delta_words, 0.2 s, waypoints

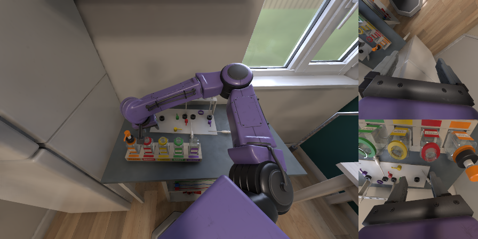R -140 455 380, 4 92 40, -97 12 -20, 56. L -399 120 26, 0 100 0, -79 0 -61, 94. Base. Head -38 46. Camera 653, 0 72 69, 100 0 0

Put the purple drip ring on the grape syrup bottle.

R right 63 up 10 away 59 ccw 27 tipright 18 L right 1 away 1 tipaway 0 B500500500
